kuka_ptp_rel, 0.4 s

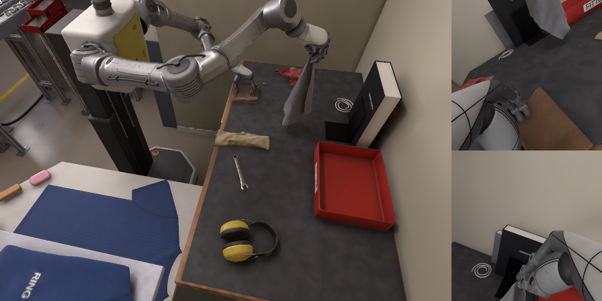R joints 93 39 -65 79 64 -65 72, 832 -28 1311, 14 34 -93, 99 -5 13, 0, tips 18 47 135, 24 56 136, 6 53 137, -11 51 131. L joints 30 52 -53 126 20 -76 74, 573 194 940, 3 -11 -99, -100 0 -3, 54, tips 13 -16 134, 25 -86 136, 7 -86 135, -11 -87 131. Torso joints 808. Base. Camera 689 -902 1820, -12 61 -78, 98 19 -1

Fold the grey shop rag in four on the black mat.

R: PTP_REL {A1 0.12, A2 0.18, A3 -0.09, A4 1.57, A5 -0.64, A6 -1.58, A7 2.57}
R: SET_thumb({thumb_x 0.0, thumb_y -0.1, thumb_z 0.9})
L: PTP_REL {A1 1.20, A2 0.68, A3 1.01, A4 1.81, A5 1.93, A6 -1.96, A7 0.05}
L: GRIP(54.8)
L: SET_thumb({thumb_x 0.1, thumb_y 1.0, thumb_z 0.8})
